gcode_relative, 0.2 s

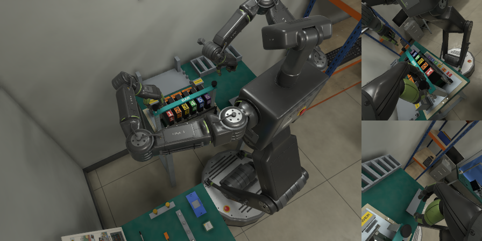R 338 -60 209, -1 -1 -100, -9 -100 1, 38, tips 15 20 124, 24 73 125, 6 74 125, -10 40 66, -21 39 60. L 401 318 185, 0 -1 -100, 40 92 -1, 19, tips 15 -29 124, 24 -64 125, 6 -62 125, -10 -42 56, -22 -42 51. Base. Camera -205 627 1136, 42 -32 -85, -63 -78 -2

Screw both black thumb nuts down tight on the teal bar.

T1 G91 G1 X-0.2 Y22.8 Z-4.3 A0.3 B0.0 C11.6 S38.2
T2 G91 G1 X0.0 Y0.0 Z0.0 A0.0 B0.0 C0.0 S4.4
